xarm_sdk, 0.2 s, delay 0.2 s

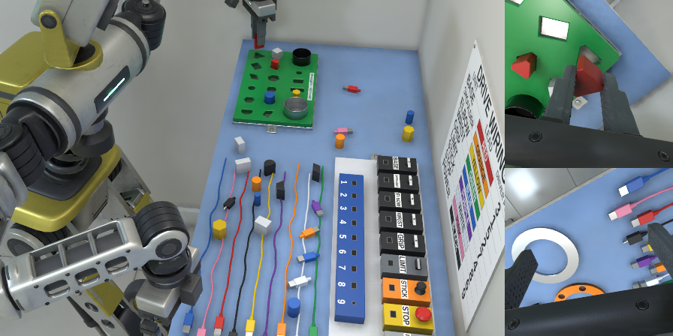R 381 -315 982, 0 0 -100, 0 100 0, 110. L 179 578 925, 0 0 -100, -70 72 0, 25. Base. Camera 680 -759 1800, -26 68 -69, 93 36 0
right.set_servo_cartesian([380.6, -315.2, 981.5, 180.0, 0.0, -180.0])
right.set_gripper_position(850)
left.set_servo_cartesian([179.4, 578.4, 924.8, -179.8, 0.0, -135.9])
left.set_gripper_position(194)
base.move(0.0, 0.0, 0.0)

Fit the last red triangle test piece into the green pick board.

right.set_servo_cartesian([380.4, -315.3, 981.6, 180.0, 0.0, -180.0])
left.set_servo_cartesian([179.3, 578.6, 910.3, -179.8, 0.1, -136.2])
left.set_gripper_position(0)
